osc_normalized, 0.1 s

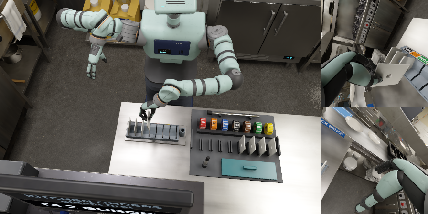R 396 -301 363, 0 0 -100, 92 -39 0, 81, tips 13 -10 103, 18 89 104, 3 90 105. L 528 -85 191, 37 0 -93, 1 100 0, 0, tips 13 -34 104, 20 -45 105, 5 -46 105. Base. Camera 1071 10 1249, -50 -4 -87, -8 100 0

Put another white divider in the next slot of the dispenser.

[0.000, 0.000, 0.000, 0.000, 0.000, 0.000, -1.00, 0.000, 0.000, 0.000, 0.000, 0.000, 0.000, 0.000, 0.000, 0.000, 0.000, 0.001, -0.037, -0.019, 0.005, 0.007, 1.00, 0.000, 0.000, 0.000, 0.000, 0.000, 0.000, 0.000, 0.000, 0.000, 0.000, 0.000, 0.000]
